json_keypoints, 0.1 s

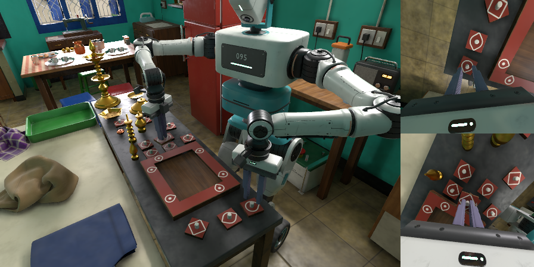R 418 -192 73, -1 -1 -100, -98 -22 1, 12. L 421 271 54, 0 0 -100, 21 -98 0, 30. Base. Camera 885 550 634, -57 -62 -55, -71 70 -5
{"right": {"points": [418.6, -191.1, 193.3, 433.2, -188.5, 73.2, 402.1, -195.4, 73.5]}, "left": {"points": [421.3, 270.5, 173.7, 426.2, 246.6, 53.6, 415.8, 295.4, 53.8]}, "base": [0.0, 0.0, 0.000]}

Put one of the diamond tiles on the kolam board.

{"right": {"points": [448.9, -152.1, 194.3, 463.0, -150.0, 74.3, 434.9, -153.5, 74.3]}, "left": {"points": [421.5, 270.7, 173.6, 426.3, 246.6, 53.5, 415.9, 295.4, 53.7]}}
